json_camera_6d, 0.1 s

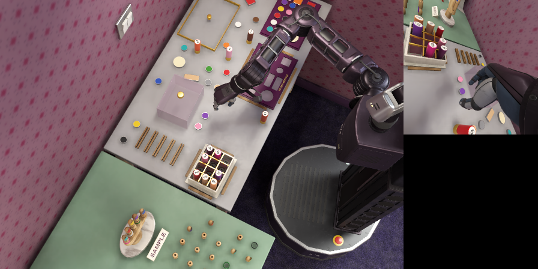R 76 -100 1834, -2 35 94, -94 30 -13, 22, tips 13 15 104, 12 64 106, 5 36 62, -8 34 56, -18 33 50. Base. Camera 1801, 2 -35 -94
{"arm": {"position": [0.076, -0.100, 1.834], "rotation": [0.327, 0.887, -0.327, -0.945, 0.299, -0.135], "gripper": 0.022, "thumb": [0.013, 0.015, 0.104], "index": [0.012, 0.064, 0.106], "middle": [0.005, 0.036, 0.062], "ring": [-0.008, 0.034, 0.056], "little": [-0.018, 0.033, 0.050]}, "base": [0.000, 0.000, 0.000]}

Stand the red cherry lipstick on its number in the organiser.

{"arm": {"position": [0.091, -0.150, 1.854], "rotation": [0.311, 0.891, -0.330, -0.950, 0.284, -0.129], "gripper": 0.023, "thumb": [0.012, 0.015, 0.104], "index": [0.012, 0.064, 0.106], "middle": [0.005, 0.036, 0.062], "ring": [-0.008, 0.034, 0.055], "little": [-0.018, 0.033, 0.050]}, "base": [0.000, 0.000, 0.000]}
